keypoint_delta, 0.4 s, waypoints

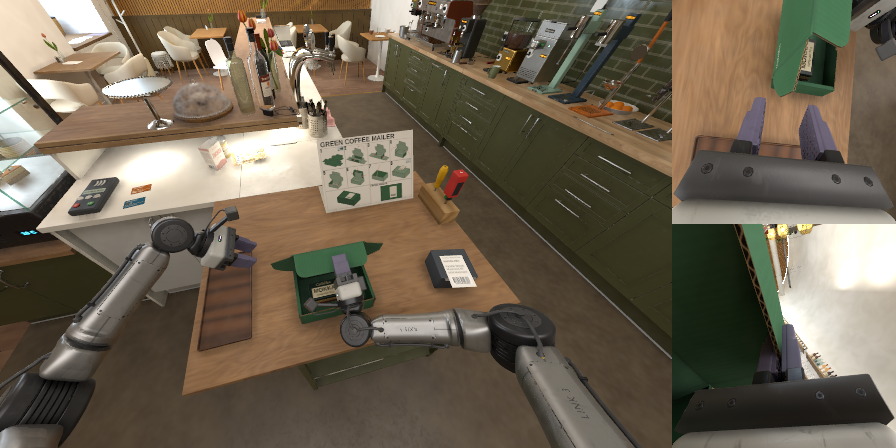R 8 518 327, -25 -34 91, 8 -94 -33, 2. L -227 492 328, 70 70 16, 23 0 -97, 39. Base. Head -4 49. Camera 1618, 0 75 66, 100 0 0

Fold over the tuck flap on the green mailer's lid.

R501485499498517504497525510 L501499500498502500498502500 B500500500
